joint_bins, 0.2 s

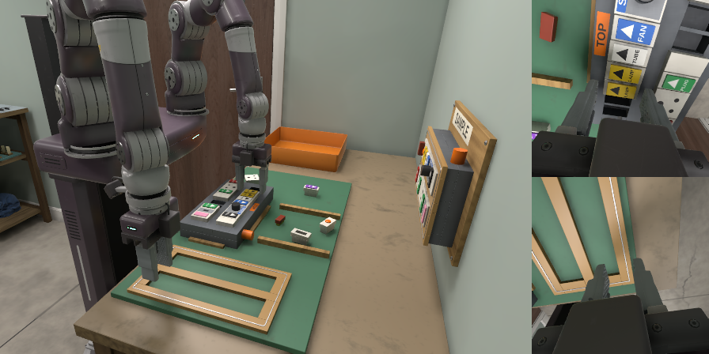R joints 32 19 31 121 1 10 -32, 294 -332 83, 0 1 -100, 0 -100 -1, 33. L joints -27 13 45 106 -1 17 -62, 328 54 80, 0 1 -100, -100 0 0, 55. Torso joints 718. Base. Camera 630 -747 481, -28 87 -40, 95 32 3

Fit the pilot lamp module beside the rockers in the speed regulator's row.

128 128 128 128 128 128 128 89 131 127 119 123 129 143 140 149 128 128 128 128
